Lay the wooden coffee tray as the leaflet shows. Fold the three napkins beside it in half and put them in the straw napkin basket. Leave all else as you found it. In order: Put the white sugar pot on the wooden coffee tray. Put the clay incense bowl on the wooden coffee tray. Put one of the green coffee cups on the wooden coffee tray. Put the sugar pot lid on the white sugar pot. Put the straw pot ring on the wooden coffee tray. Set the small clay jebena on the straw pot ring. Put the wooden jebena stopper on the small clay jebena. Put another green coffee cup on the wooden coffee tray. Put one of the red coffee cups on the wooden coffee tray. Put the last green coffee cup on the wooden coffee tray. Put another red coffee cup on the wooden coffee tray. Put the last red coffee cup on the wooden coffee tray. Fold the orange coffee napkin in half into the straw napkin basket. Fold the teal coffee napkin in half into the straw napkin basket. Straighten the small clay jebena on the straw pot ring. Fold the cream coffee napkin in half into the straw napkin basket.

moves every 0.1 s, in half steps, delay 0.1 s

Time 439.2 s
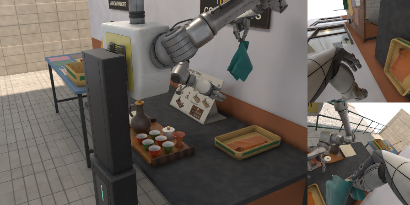C521 R608566639500600500416500554000t517540636i527553635m508554636r489547560e604504548 L577634616577550540454500589059t512486634i526411635m507411635r489456571e472626680

Rt502520493
Rt502520493
Rt502520493
Rt502520493
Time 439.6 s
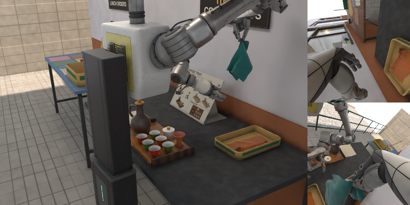C521 R608566639500600500416500554000t517540636i527553635m508554636r489547560e604504548 L578634616577550540454500589059t512486634i526411635m507411635r489456571e472626680

Rt502520493
Rt502520493
Rt502520493
Rt502520493
